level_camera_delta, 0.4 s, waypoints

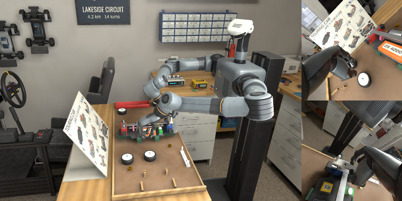R 109 623 1125, 1 100 1, 100 -1 -5, 5, tips 17 31 107, 25 59 109, 6 45 64, -13 42 57. L -14 601 920, 0 100 0, 100 0 -4, 16, tips 17 -31 124, 25 -63 125, 6 -63 124, -13 -40 67. Base. Camera 737, 0 41 91, 100 -1 0

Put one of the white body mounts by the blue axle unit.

R500502501500500500495t502506498i500493496m500500500r500499500 L500500500500500500501t500500500i500500500m500500500r500500500 B500500500
